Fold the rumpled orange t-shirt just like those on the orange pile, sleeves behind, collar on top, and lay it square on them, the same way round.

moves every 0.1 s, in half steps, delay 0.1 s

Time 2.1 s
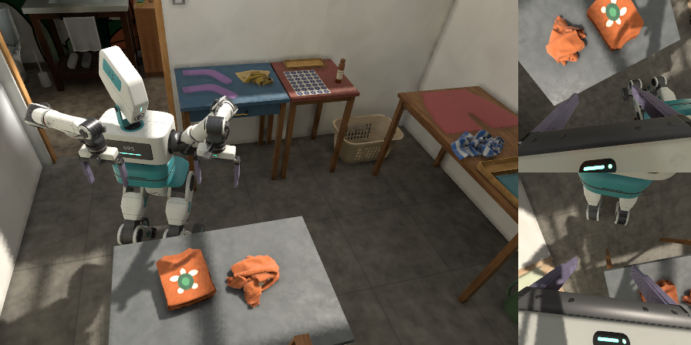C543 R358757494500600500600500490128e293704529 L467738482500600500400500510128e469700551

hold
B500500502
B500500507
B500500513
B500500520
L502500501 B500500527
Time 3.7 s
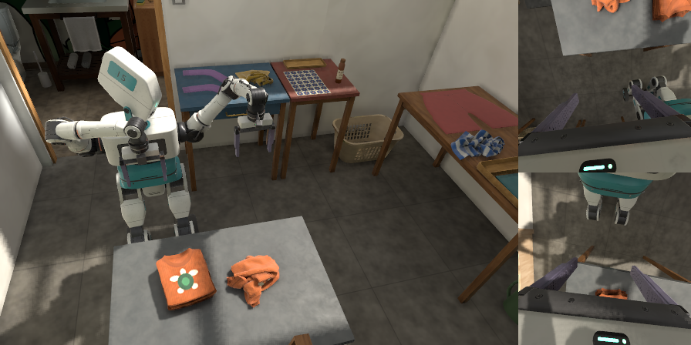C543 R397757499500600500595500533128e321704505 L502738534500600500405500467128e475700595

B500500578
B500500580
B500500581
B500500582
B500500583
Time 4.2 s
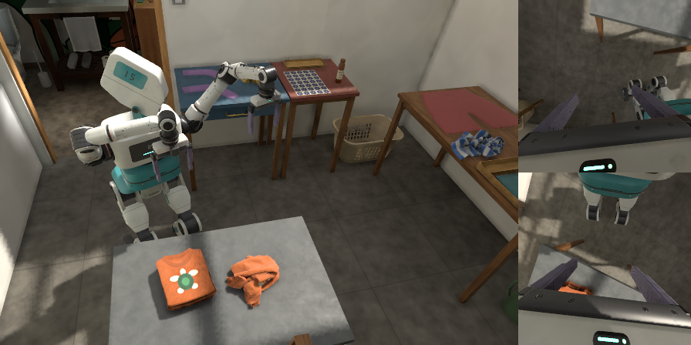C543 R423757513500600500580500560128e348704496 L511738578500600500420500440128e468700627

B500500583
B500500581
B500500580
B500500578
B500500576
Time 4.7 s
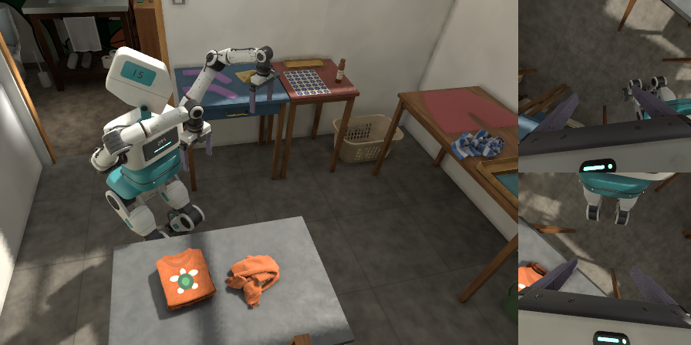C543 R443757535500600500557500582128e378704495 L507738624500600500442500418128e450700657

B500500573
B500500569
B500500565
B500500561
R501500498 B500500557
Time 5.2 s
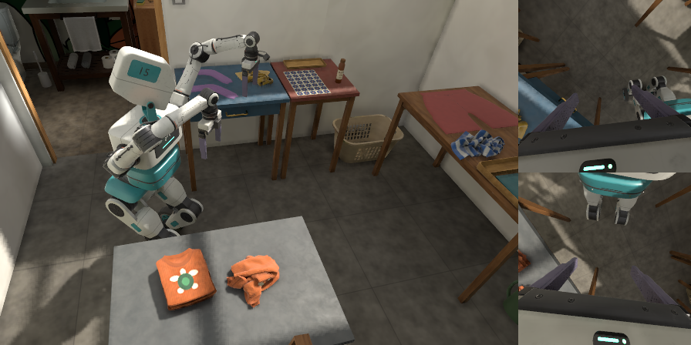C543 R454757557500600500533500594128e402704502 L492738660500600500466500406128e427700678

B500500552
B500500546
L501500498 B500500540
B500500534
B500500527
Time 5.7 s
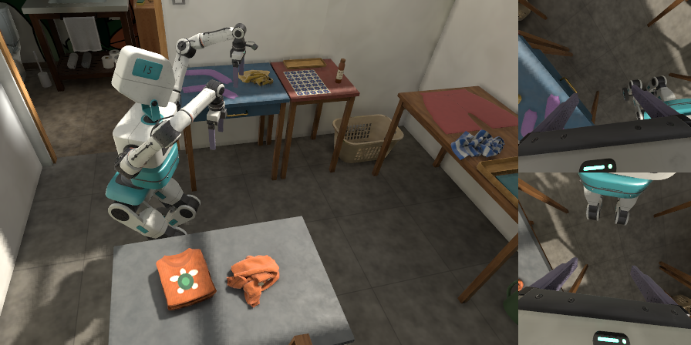C543 R458757574500600500516500599128e418704510 L476738682500600500484500401128e409700688

B500500521
B500500515
R499500497 L503500499 B500500508
B502500502
B509500500
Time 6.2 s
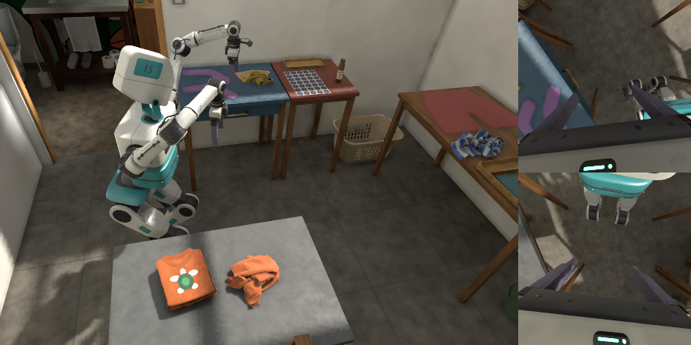C543 R458757579500600500510500600128e423704514 L471738689500600500490500400128e401700690

B519500500
B529500500
L503502499 B539500500
B547500500
B554500500
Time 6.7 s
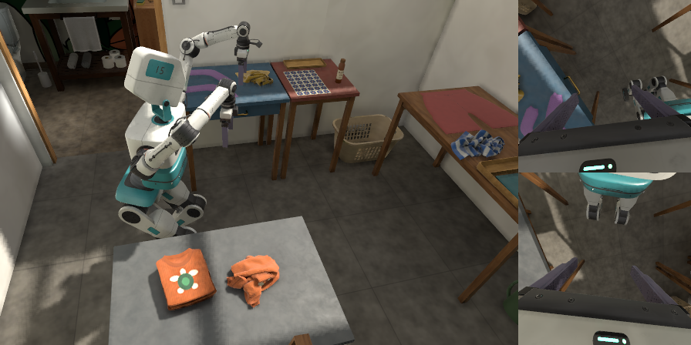C543 R473757577500600500510500600128e435704513 L485738687500600500490500400128e414700689

B560500499
B563500499
B565500500
B566500500
B564500500
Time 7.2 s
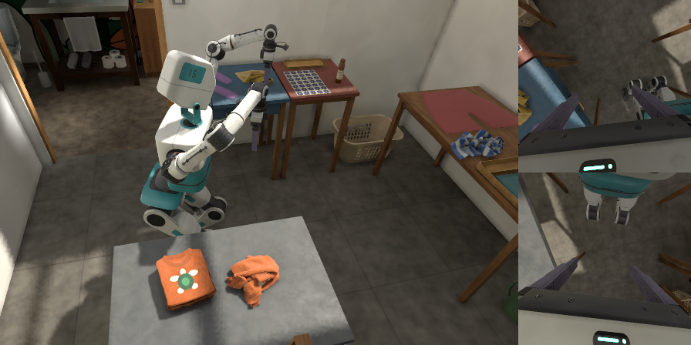C543 R507757574500600500510500600128e469704509 L520738683500600500490500400128e447700686

B561500500
B556500500
B550500500
B543500500
B534500500
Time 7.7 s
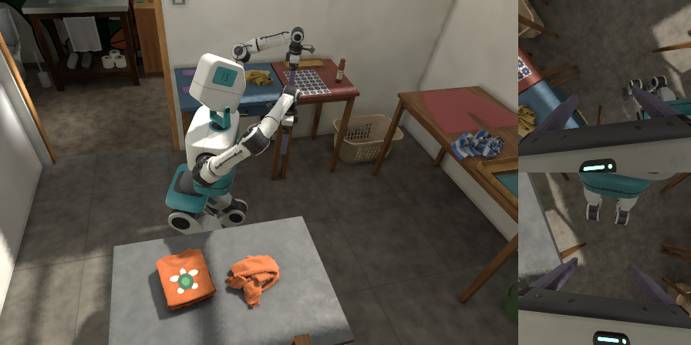C543 R539757571500600500510500599128e501704506 L552738680500600500490500401128e480700682

B524500500
B514500500
B505500499
B501500495
B502500487
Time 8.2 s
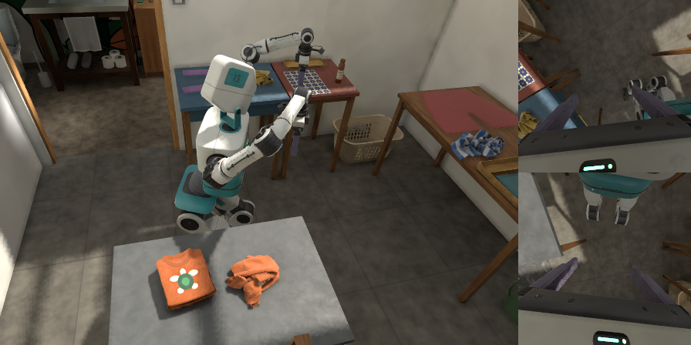C543 R548757570500600500510500599128e513704505 L561738679500600500490500401128e492700681

B505500478
B507500470
R501500498 L501500498 B509500463
B510499456
B511499449
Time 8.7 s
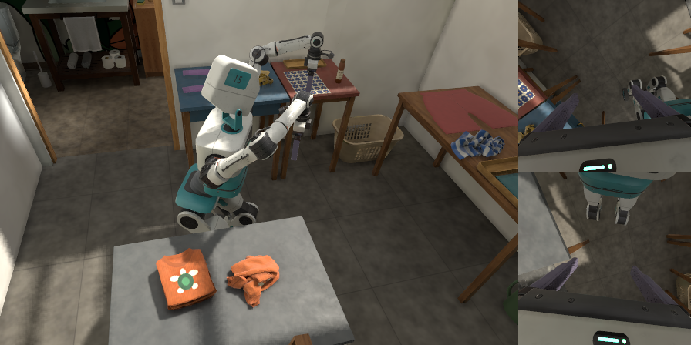C543 R550757559500600500521500598128e509704499 L574738666500600500479500402128e504700677

L502500496 B512499442
B514500437
B515500432
B515499428
B516498424
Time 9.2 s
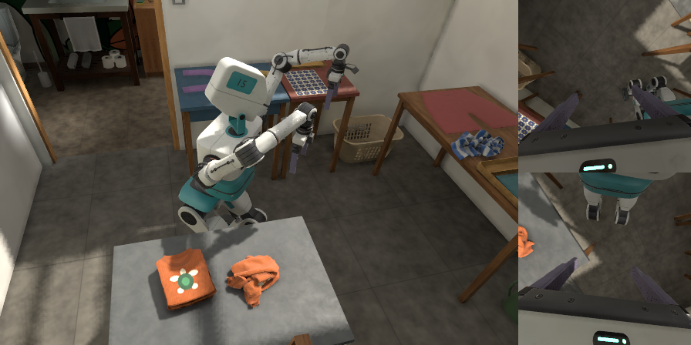C543 R550757535500600500544500590128e496704488 L600738633500600500456500410128e532700662

B516498422
R499500497 B517499420
L500500500 B517499420
R500500500 B517499420
B517499420
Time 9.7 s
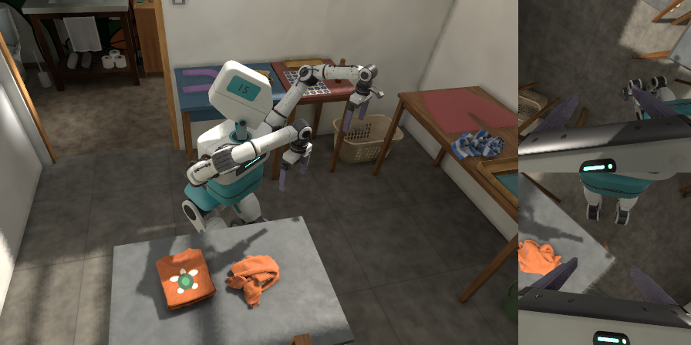C543 R542757506500600500569500572128e476704477 L619738585500600500431500427128e563700632

B517499421
B516499424
B515499428
B514499432
B514499436
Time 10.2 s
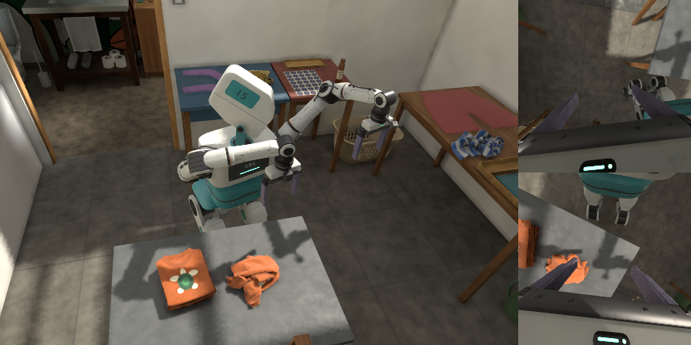C543 R526757482500600500587500549128e454704473 L622738535500600500413500451128e583700596

B513499442
B511499448
L501500503 B509500455
B508500462
R502500501 B507500469
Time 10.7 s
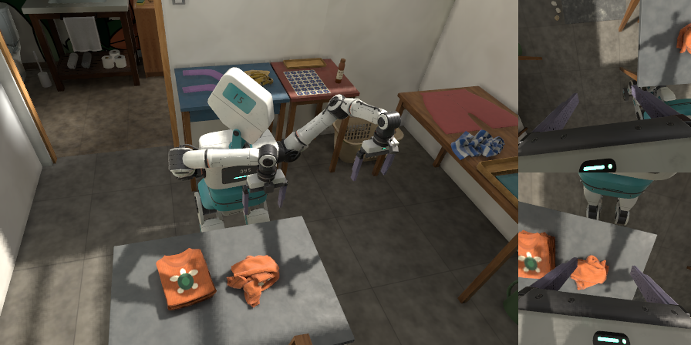C543 R511757468500600500595500531128e438704474 L616738500500600500405500470128e590700567

B505500477
B503500485
L503498504
R502500501
L501500503
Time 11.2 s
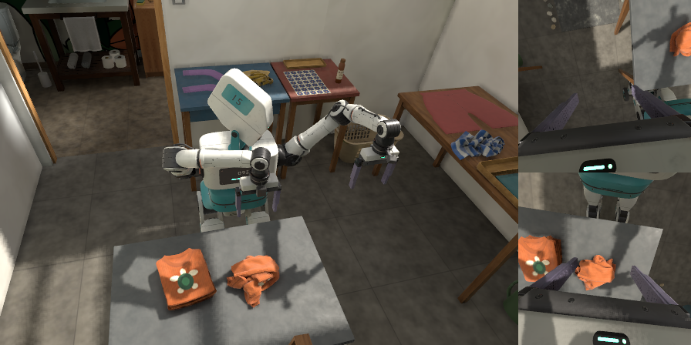C543 R506757465500600500597500524128e433704476 L613738490500600500403500476128e591700556

hold
hold
hold
R500494500 L500494500
R500482500e500482500 L500482500e500482500
R500468500e500464500 L500468500e502464501
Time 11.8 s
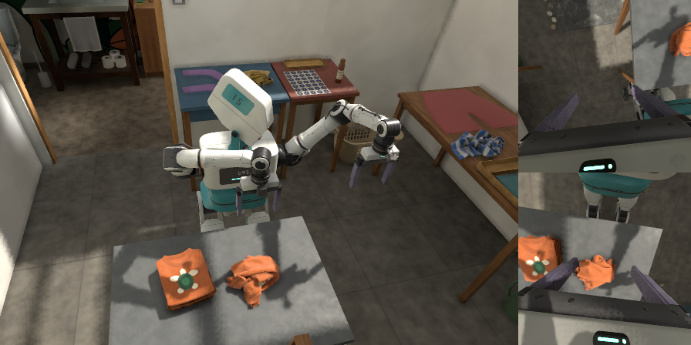C543 R506756465500600500597500525128e433704476 L613738491500600500403500475128e591700556

R500456500e500456500 L500456500e500456500
R500448500e502456501 L500448500e497456496
R500450500e502458501 L500450500e497456496
R499458502e500458500 L500458500e498458499
R500460500e500458500 L500460500e500460500
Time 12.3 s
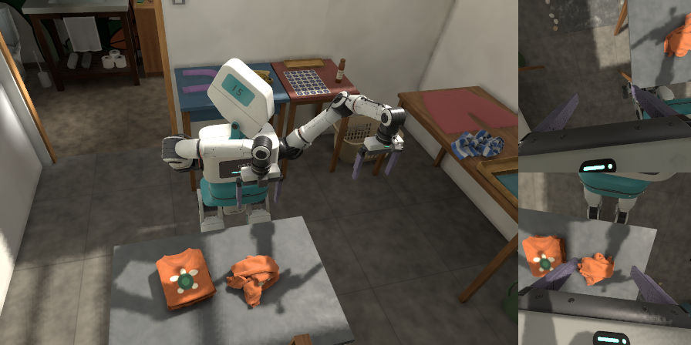C543 R506744465500600500597500525128e433692476 L613725491500600500403500476128e591688556

R500460500e500460500 L500460500e500460500
R500460500e500460500 L500460500e500460500
R500462500e500460500 L500462500e502460501
R500462500e500460500 L500460500e502460501
R500464500e500460500 L500462500e501460503
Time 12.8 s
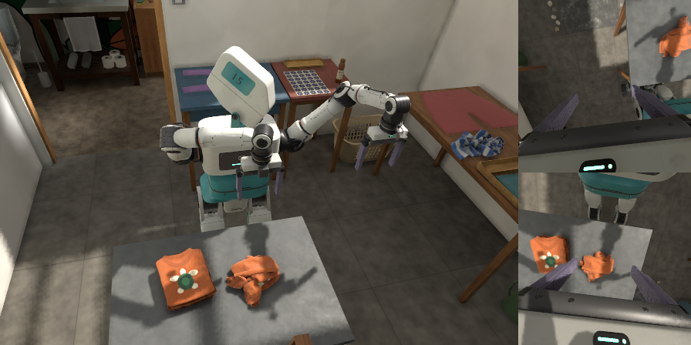C543 R506733465500600500597500525128e433681476 L613714491500600500403500475128e591677556

R500472500e497462496 L500472500e504462506
R500486500e497478496 L500488500e504478506
L500498500
hold
hold
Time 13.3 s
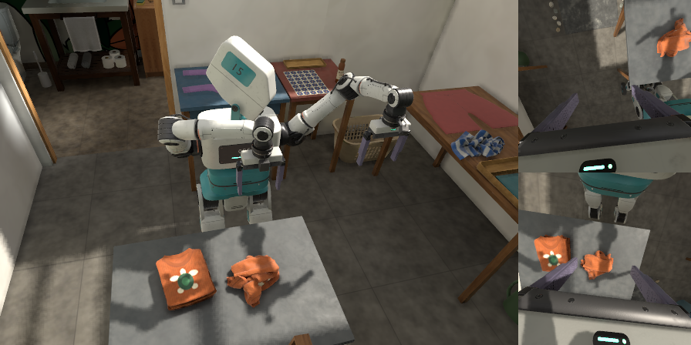C543 R506727465500600500597500525128e433674476 L613709491500600500403500475128e592670557

hold
R479504487496496498494
R460512473491490496488
R445518466489488495500
R438520462489488495482e425512494
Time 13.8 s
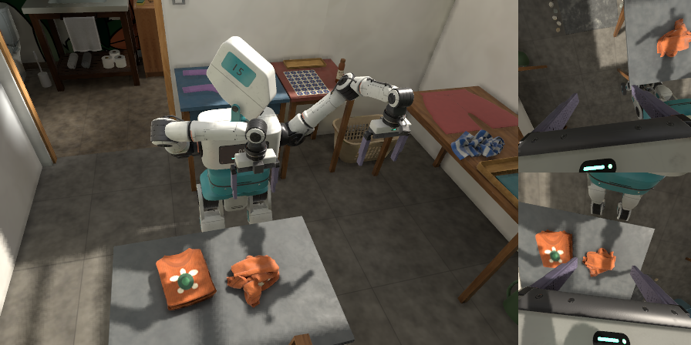C543 R500729461502600496596499529126e427675474 L613708491500600500403500475128e592670557

R432522457489490495500e420516496
R424522455491490496495e417524496
R419524453491488496500e413532499
R416526449488488496494e411538503
R412528447490490497500e413542508
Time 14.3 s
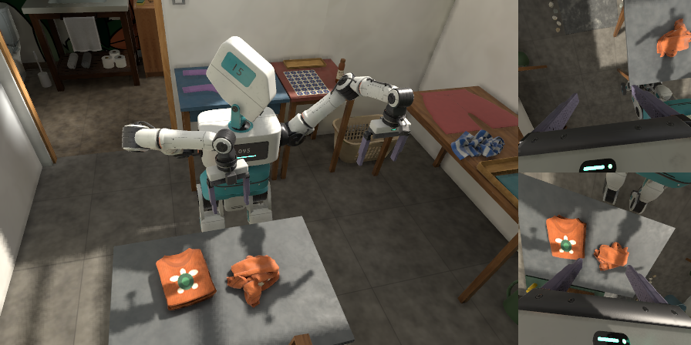C543 R480735449509599487592497540099e404681473 L613708491500600500403500475128e592670557

R412530447490490497494e415548513
R411528446489490495500e417552519
R410528448489490495494e421554523
R411528449490488497500
R416528449490488497495
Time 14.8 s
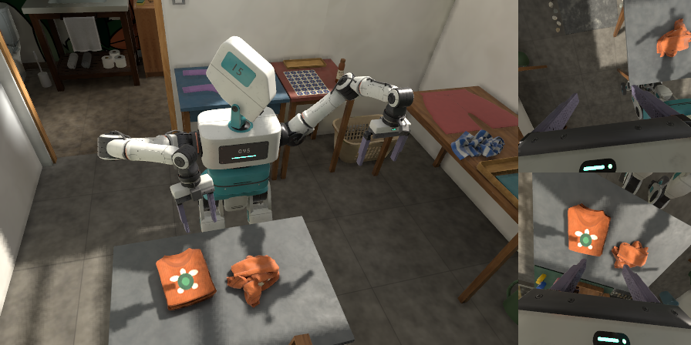C543 R455743434516596478587497549087e380695477 L613708491500600500403500475128e592670556

R420524451488490496500
R422522454488490496494
R429520458490490497500
R438520462491490496494
R456514471491492496500
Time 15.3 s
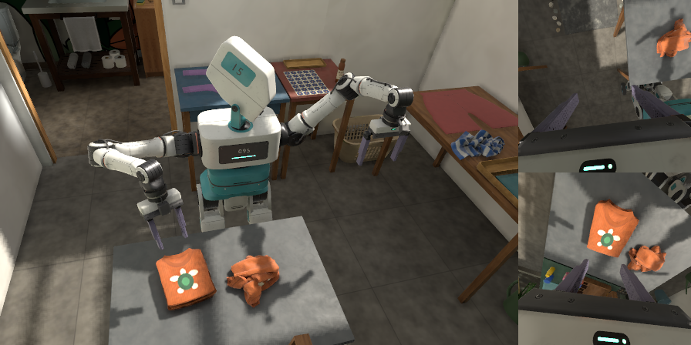C543 R434750421523593471581499559070e365710485 L613708491500600500403500475128e592670557

R470508483492494498500
R480506486494494499500
R482506487496496498500e493530501
R486504493498498499500e494532499
hold
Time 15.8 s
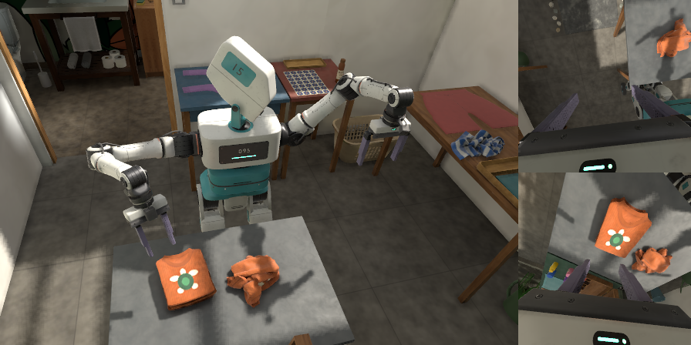C543 R427753416527591468577499563070e361718489 L613708491500600500403500475128e592670557

R500498500
hold
hold
hold
hold
L501500503499498502500
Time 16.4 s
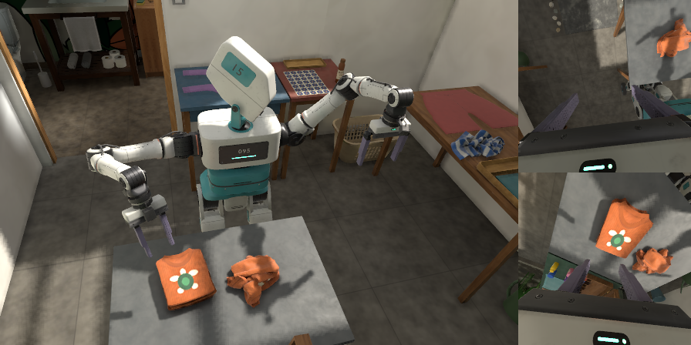C543 R426752416527591467577500563070e360719489 L613708491500600500403500475128e591670556

L503502504497496501500
L505504507496492503500
L506506510495490506500
L507508513492486507500
L506510514491482509500
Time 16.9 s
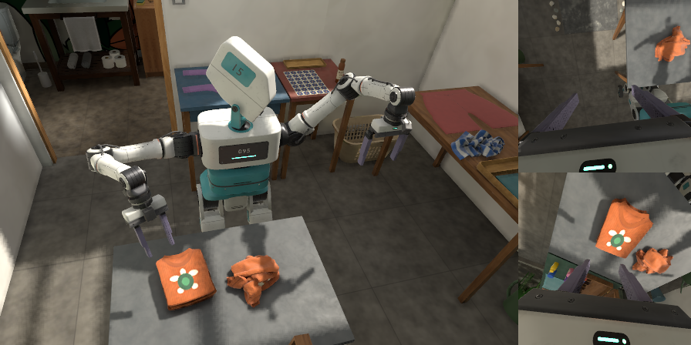C543 R426752416527591468577500563070e360719489 L614709492497600496405496469128e593671559

L505512516490482511500e512512535
L505516516490480515500e513516538
L504520515489476517500
L500524513488474519500
L495526511487474522500
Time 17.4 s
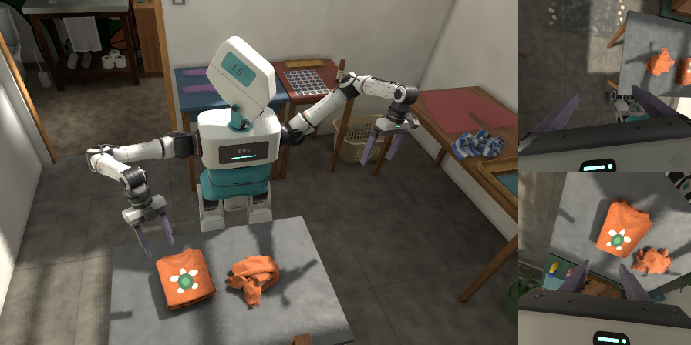C543 R426752416527591468577500563070e360719489 L615714497486598484415480452128e597676570

L489528508487474527500
L485530504487474530500
L477530497489474535500
L465528489490476538500
L454528484491478540500
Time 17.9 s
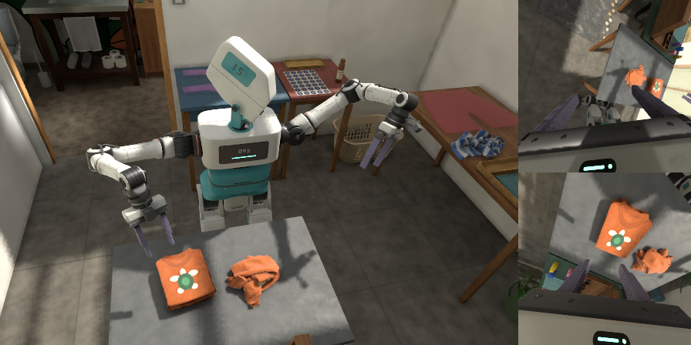C543 R426752416527591468577500563070e360719489 L611722497465587466440451437128e604690582

L446532478493484541500e529570519
L441544470495498538500e536580500
L436556463494512530500e540590482
L425560458492520525500e539594466
L413554454489524521500e535592453
